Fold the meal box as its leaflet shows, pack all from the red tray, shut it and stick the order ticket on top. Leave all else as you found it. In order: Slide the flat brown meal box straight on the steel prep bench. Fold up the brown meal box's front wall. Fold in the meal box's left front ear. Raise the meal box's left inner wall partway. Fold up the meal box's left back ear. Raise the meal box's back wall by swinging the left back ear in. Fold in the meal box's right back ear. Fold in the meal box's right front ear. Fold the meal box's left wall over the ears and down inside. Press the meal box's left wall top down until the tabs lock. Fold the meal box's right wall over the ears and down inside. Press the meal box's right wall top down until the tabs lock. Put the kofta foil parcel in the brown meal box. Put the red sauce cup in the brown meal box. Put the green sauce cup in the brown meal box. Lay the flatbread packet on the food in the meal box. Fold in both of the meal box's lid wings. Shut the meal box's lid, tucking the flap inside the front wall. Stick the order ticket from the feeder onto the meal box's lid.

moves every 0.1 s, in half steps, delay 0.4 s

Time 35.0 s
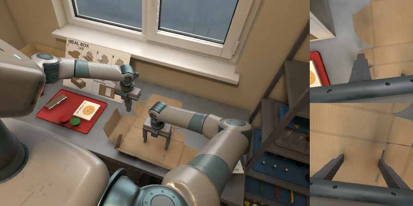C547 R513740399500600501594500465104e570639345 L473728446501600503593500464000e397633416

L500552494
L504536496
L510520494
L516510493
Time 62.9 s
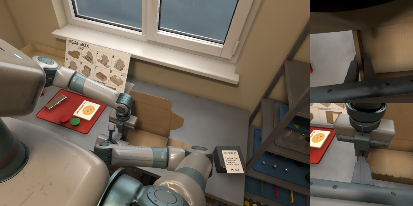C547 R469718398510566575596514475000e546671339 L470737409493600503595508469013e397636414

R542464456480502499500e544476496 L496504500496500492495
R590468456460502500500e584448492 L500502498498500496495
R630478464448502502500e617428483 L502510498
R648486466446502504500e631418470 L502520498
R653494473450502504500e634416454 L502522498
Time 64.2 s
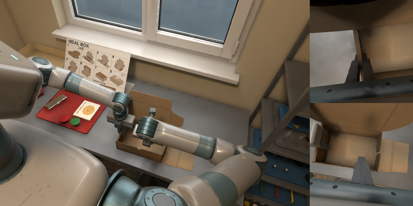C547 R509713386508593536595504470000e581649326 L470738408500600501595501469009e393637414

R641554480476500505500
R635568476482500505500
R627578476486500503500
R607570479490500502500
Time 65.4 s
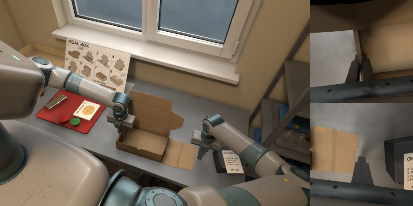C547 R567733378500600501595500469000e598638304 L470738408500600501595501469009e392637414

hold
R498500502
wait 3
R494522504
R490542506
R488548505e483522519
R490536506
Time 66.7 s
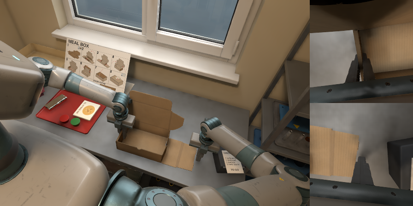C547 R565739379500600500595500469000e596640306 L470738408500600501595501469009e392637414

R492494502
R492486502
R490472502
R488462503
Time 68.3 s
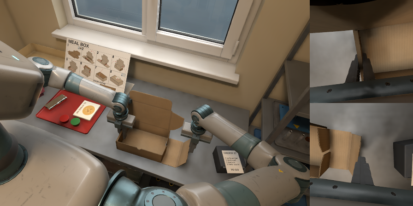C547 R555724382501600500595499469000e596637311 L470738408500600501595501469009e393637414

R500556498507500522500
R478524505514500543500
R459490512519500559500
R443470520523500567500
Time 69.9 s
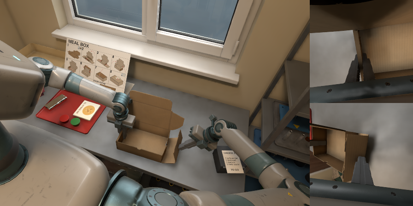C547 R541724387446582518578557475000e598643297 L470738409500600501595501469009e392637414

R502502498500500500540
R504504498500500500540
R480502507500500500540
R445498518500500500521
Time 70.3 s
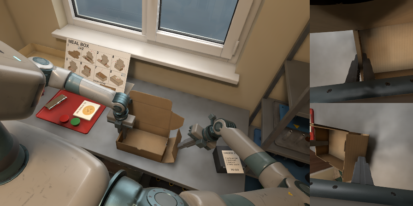C547 R541723387446582518578557475000e598642297 L470738409500600501595501469009e392637414

R421494525
R413492528
R419498526498500494500
R429508521497500488500
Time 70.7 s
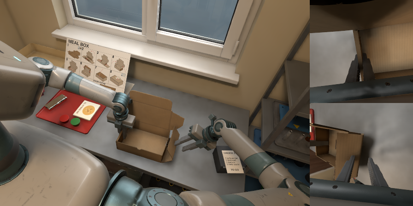C547 R540723387445582518578558475048e598642297 L470738409500600501595501469009e392637414

R449522516491500476500
R466530508488500463500e471492577
R480532505484500453500
R490530504484500449500
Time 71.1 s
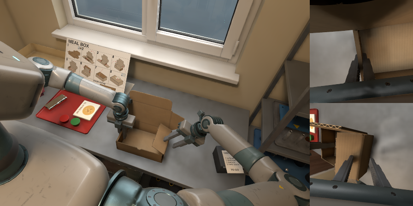C547 R527722392446582518578557475049e595645303 L470738409500600501595501469009e393637414

R498528502484500449500
R502526500484500449500
R504530500484500449500
R508534500486500451500
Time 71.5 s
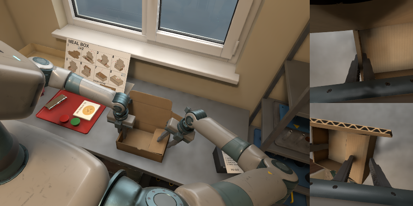C547 R521726393462592512587540471048e591645313 L470738409500600501595501469009e393637414

R516538497490500464500
R524540495
R522532493
hold
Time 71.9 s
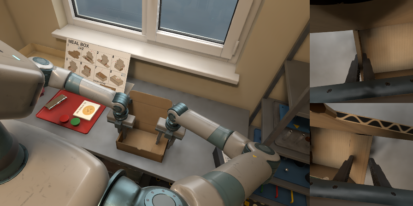C547 R521731393488599504594513469048e584644326 L470738409500600501595501469009e393637414

hold
hold
hold
L500500500500500500500
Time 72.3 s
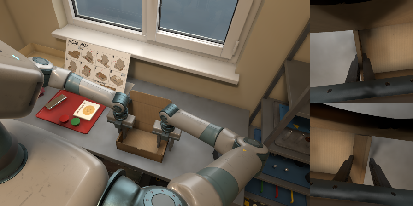C547 R524736392500600500595500469048e579645332 L470738409500600501595500469009e393637414

hold
hold
hold
hold
L498498498
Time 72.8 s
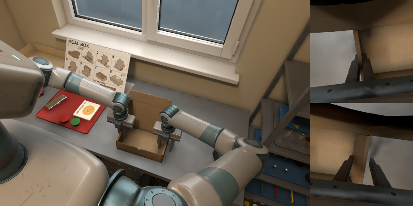C547 R524737392500600500595500469048e579646331 L470738409500600501595501469009e393637414

hold
R500500498
hold
hold
R504504496496500490460 L498498498500500500511
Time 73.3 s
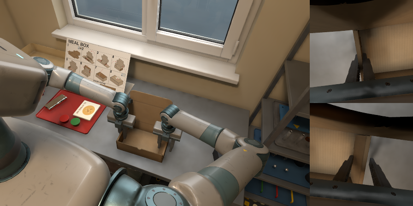C547 R525737392500600500595500469049e579646331 L470738409500600501595500469009e392637414

R506506496495500482460
R506506496495500482460
R508504496497500488490 L496494500
R506508494497500488490 L498472498
R500506498496500490491 L500444496
R500502498498500494492 L500414496500498500500
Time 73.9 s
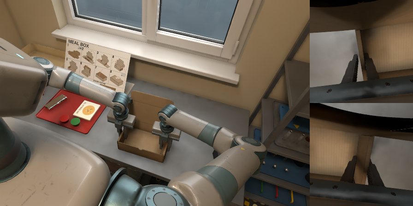C547 R525737392504600499595496469025e578646333 L470738409500600501595500469020e392637414

L500400496
L498410498e493448516
R500502496498500494495 L498430498
L498458498
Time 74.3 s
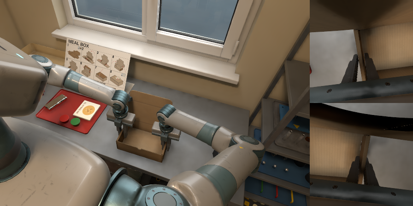C547 R526738392507600498595493469012e577646334 L470733408500600501595500469020e391635415

L498478498
R502504496496500490504
hold
hold
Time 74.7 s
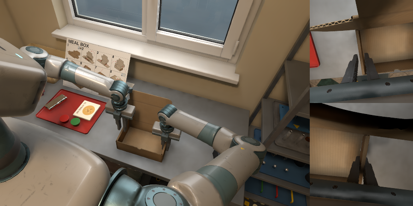C547 R525737392504600499595496469010e578646333 L470719408500600501595500470020e390627417

hold
hold
hold
L519490469525500487480
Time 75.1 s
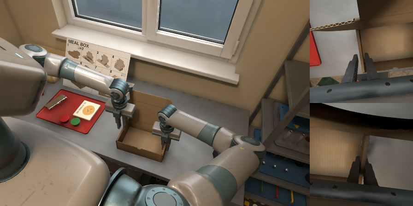C547 R526738392505600499595495469011e578646333 L470718408500600500595500470020e389626418

L543478436549500474500
L562468407568502461500
L573460395576502455500
L587462398572500455500e616588461
L602466406566500459500e644590448
L624476419552500466500e661580435
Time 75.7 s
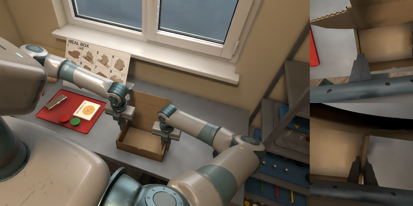C547 R526738392505600499595495469011e578646333 L472717405504599511595499470000e390626418

L641488432539500476500e663564427
L649498444531498483500e655548425
L648508456525498487500e642536422
L621518475518500491500e605524439
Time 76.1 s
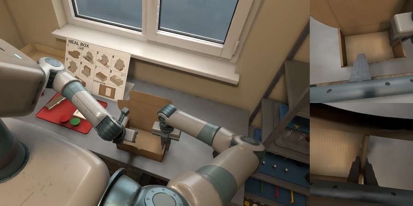C547 R525738392505600499595495469011e577646333 L485712390525584548594491467000e406639412

L588526498e564514459
L552524510
hold
hold
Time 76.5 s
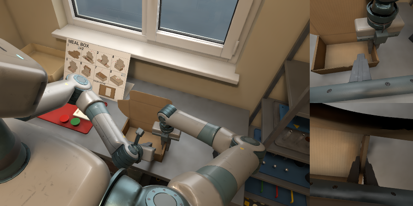C547 R525738392505600499595495469011e577646333 L508712380533570563593487465000e431648401

hold
hold
hold
hold
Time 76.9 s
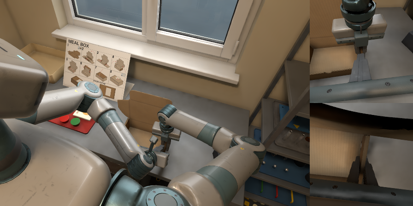C547 R526738392505600499595495469011e577646333 L519715380535566566593487464000e440650395

hold
L496498500
hold
L496498498
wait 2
R502502496498500492507 L498504498
L498510500
R500500498498500494507 L498518500
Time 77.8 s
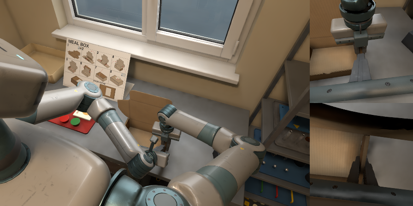C547 R526738392505600499595495469011e577646333 L520715380535566566592486464000e440650395

R500500498498500494507 L496524500
L496526498
R498500498498500496507 L498526498
L498526498e500510494
L498526500e500508494
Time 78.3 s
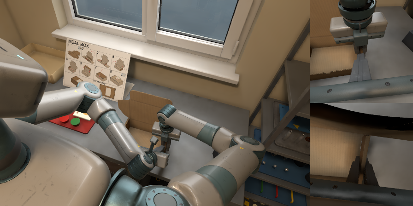C547 R526738392506600498595494469012e577646334 L520717380535566566592486464000e439651395

R498500498498500496507 L498528498500500500500e500510494
L498530498e498512494
L498530498
R498500500500500496507 L498524498
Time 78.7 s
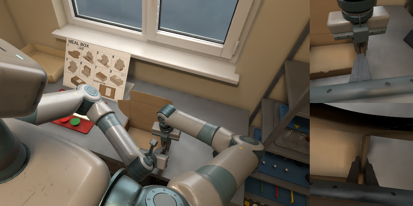C547 R526738392507600498595493469013e577646334 L519720380536566567592486464000e439653394

L500500498
L500476498
L500470498e501478514
L500472496
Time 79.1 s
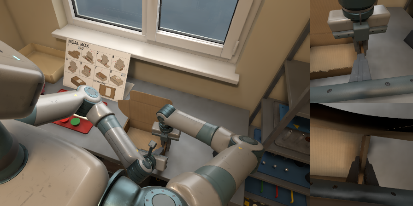C547 R526738392507600498595493469013e577646334 L519721381536563568592485464000e439653393

hold
hold
hold
hold
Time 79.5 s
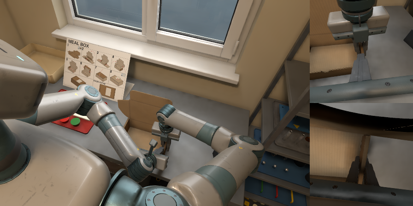C547 R526738392507600498595493469013e577646334 L520719380536565567592486464000e439652394

R498500498500500496527 L460476488490500510540
L423460481477498519540e458474538
L380460497461498532540e417458564
L357472524448498540540e380444581
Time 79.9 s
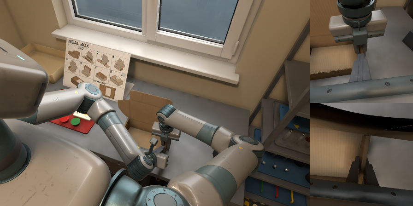C547 R526738392507600498595493469013e577646334 L520718380536566567592486464000e440651395

L343486555442502540540e342434587
R498490500500500500500 L342492579442504536526e314428584
R498452500502500506500 L344498595443506530500e301426569
R498410500503498512500 L345498605445508524500e302426549
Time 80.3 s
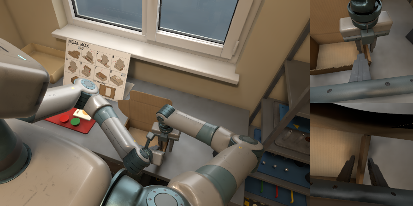C547 R526738392508600498595492469040e576646335 L511713379529575560594491466009e434648399

R504384502507490516500 L347500609447508520500e308428532
R512382503507478518500 L349500609451508516500
R522396505511460521500 L347500605461508512500
R532410507513444521500 L343500599472506509500
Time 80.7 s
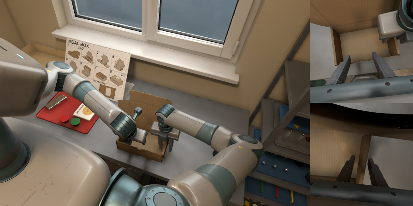C547 R526737392508600498595492469040e577645334 L486712390512593534594500466065e408638413

R540422510515430521500 L340502593484508505500
R544428510517422521500 L336504589492508504500e361464470
R546434512519420521500 L332504587498508502500e368466462
R547436514521420521500 L332504585500508502500e374468456
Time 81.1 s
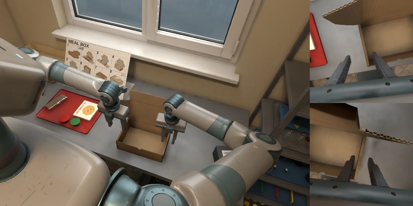C547 R527719393498600503598502479040e586636330 L462713407503600507592500461065e378627417

R547440518523420519500 L330506585502508502500e384470453
R547442524527420517500 L332506585502508500500
R545446528531420517500 L332504585502508500500
R547448530535420516500 L332504585502508500500
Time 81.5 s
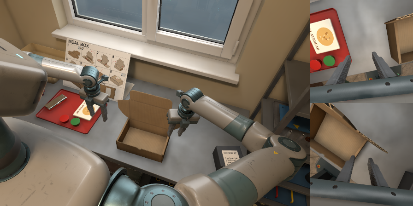C547 R534707395485598508597514519040e594628321 L437714422501600499590499457065e355622412

R545450532537422516500 L334506585500508502500
R545452532535424516500e504494494 L336510589500508502500e451486466
R537460528531436513500 L346520597500510502500e475496481
R529468521524450509500 L357528604502510500500e494506494
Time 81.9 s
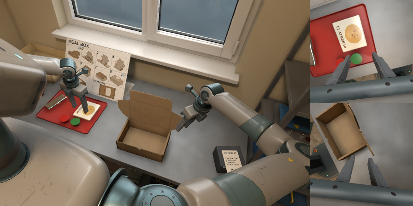C547 R541698398470595511578517561040e599624314 L410715436501600500588499453065e336617404

R517480513516468505500 L382532595502510500500e514516509
L408530578502508502500
L444518550
L473508525
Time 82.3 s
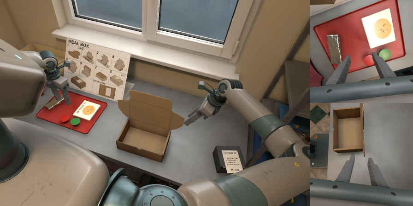C547 R548691403457589514545508589040e600623312 L384717451501600499586499449065e327615398

hold
hold
L500498498502500500500
hold
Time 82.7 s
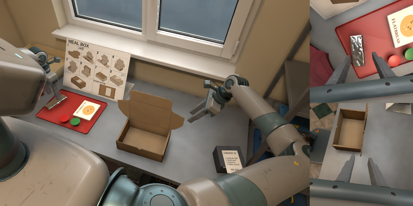C547 R550688405453587513532503595040e600623313 L368722464501600498583499445065e328617398

hold
hold
hold
R502498496 L502498496
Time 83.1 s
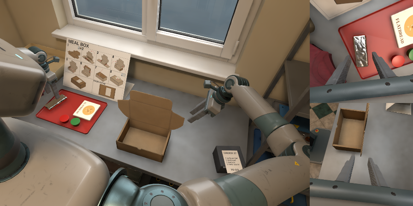C547 R551688405453587513532503595040e600623313 L367722466500600499583500445065e329617399

R502498494 L504496496
hold
hold
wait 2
L496536496500512500500
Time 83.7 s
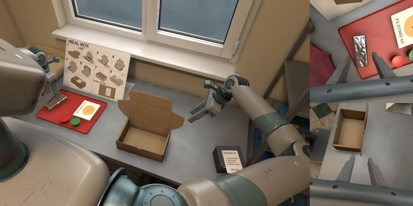C547 R551688405453587513532503595040e600623313 L367722466500600500583500445065e328617398

L492568496502522500500
L492582494502522500500
L494568498502514500500
L498548498
L500532496
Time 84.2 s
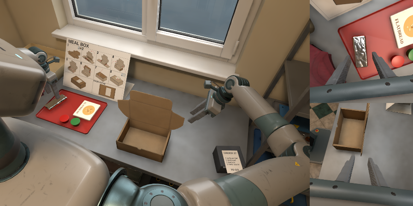C547 R551688405453587513532503595040e600623312 L367723466500600500583500444065e329618399

L500518498
hold
hold
hold
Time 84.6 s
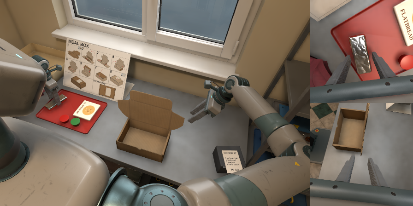C547 R551688405453587513532503595040e600623312 L366735465500600500577500436065e332624399

hold
L500498498500500500497
L500498498500500500496
hold
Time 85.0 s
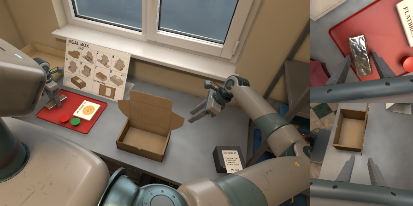C547 R551688405453587513532503595040e600623312 L366737465500600500577500436065e333626399

L500496496500500500497
hold
L500496498500500500497
hold
L502498498500500500497
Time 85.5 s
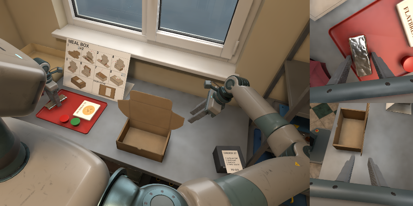C547 R551688405453587513532503595040e600623312 L366738465500600500577500436061e333626399

hold
L502498496500500500497
L500498498
hold
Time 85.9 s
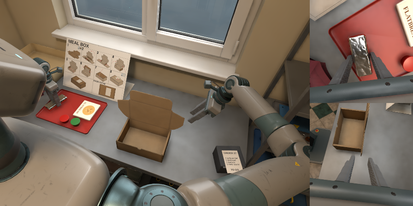C547 R551688405453587513532503595040e600623312 L366737465500600500577500436055e333626399

L504472492500500500497
L517428481500498500500e478456497
L540394460500494500500e462440488
L567388433500490500500e463442486
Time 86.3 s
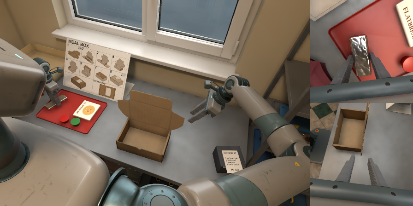C547 R551688405453587513532503595040e600623312 L366737465500600500577500436051e333626399

L594406410500486500500e474456491
L618430403500484500500
L636452402500484500500
L652472405498484500500
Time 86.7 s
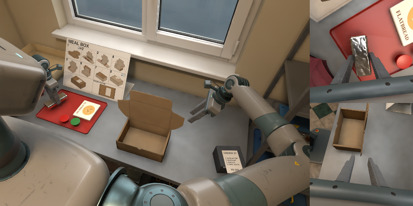C547 R551688405453587513532503595040e600623312 L368730463500600500577500437050e329620398

L660482407498484500500
L662488409498484500500e578518549
L662490409498484500500e594520554
L662490409500484498500e606522555
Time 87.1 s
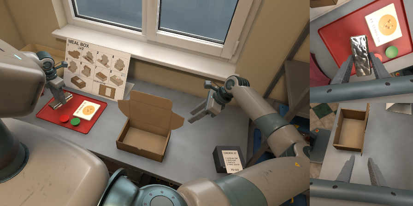C547 R551688405453587513532503595040e600623312 L385717449500600501582501443050e326615397

L662490411500484498500
L662490411500484498500
L662492413500484500500
L664492417498484498500e648532541
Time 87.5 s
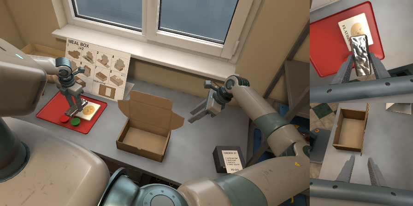C547 R551688405453587513532503595040e600623312 L410715435499600500587501451050e337617404

L667494425498486498500e659528535
L671494435498488498500
L675498444500490498500
L674500450500492498500
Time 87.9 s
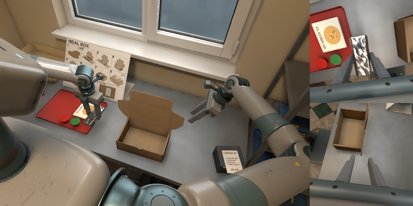C547 R551688405453587513532503595040e600623312 L436714422500600501591501459050e355622412

L660506457500494498500
L632510468e637520488
L591512478
L551508488
